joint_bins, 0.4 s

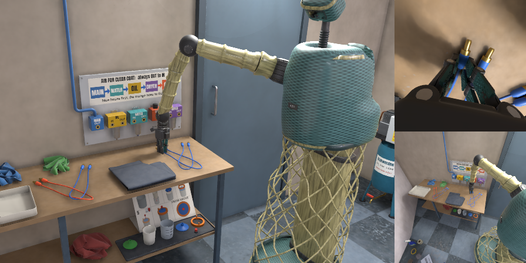R joints 110 33 -24 91 37 -18 -2, 559 -707 819, 1 -4 -100, -95 -31 0, 17. Torso joints 824. Base. Camera 1496 1191 1774, -50 -79 -36, -85 52 3

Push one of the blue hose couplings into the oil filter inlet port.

133 125 123 132 127 125 130 1 128 128 128 128
